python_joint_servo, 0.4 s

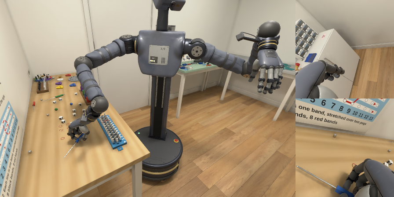R joints 73 31 -98 78 46 -94 142, 610 -275 20, 17 -2 -99, 9 -99 4, 1, tips 18 34 106, 19 57 108, 7 44 66, -10 42 58, -21 41 53. L joints -8 70 48 121 79 -98 16, 390 459 320, 0 0 -100, -100 0 0, 96, tips 15 12 123, 21 -106 124, 4 -106 125, -13 -107 122, -28 -104 102. Torso joints 658. Base. Camera 1032 164 530, -86 -21 -47, -25 97 3
right.servo_j([1.281, 0.542, -1.715, 1.359, 0.804, -1.649, 2.474])
right.gripper.move(0.001)
right.move_thumb(0.018, 0.034, 0.106)
right.move_index(0.019, 0.057, 0.108)
right.move_middle(0.007, 0.044, 0.066)
right.move_ring(-0.010, 0.042, 0.058)
right.move_little(-0.021, 0.041, 0.053)
left.servo_j([-0.134, 1.230, 0.839, 2.115, 1.380, -1.718, 0.282])
left.gripper.move(0.096)
left.move_thumb(0.015, 0.012, 0.123)
left.move_index(0.021, -0.106, 0.124)
left.move_middle(0.004, -0.106, 0.125)
left.move_ring(-0.013, -0.107, 0.122)
left.move_little(-0.028, -0.104, 0.102)
torso.move(0.658)
base.move(0.000, 0.000, 0.000)

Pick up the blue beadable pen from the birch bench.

right.servo_j([1.307, 0.642, -1.773, 1.538, 0.722, -1.503, 2.319])
right.gripper.move(0.000)
right.move_thumb(0.018, 0.037, 0.105)
right.move_index(0.019, 0.053, 0.106)
left.servo_j([-0.134, 1.229, 0.839, 2.116, 1.379, -1.719, 0.282])
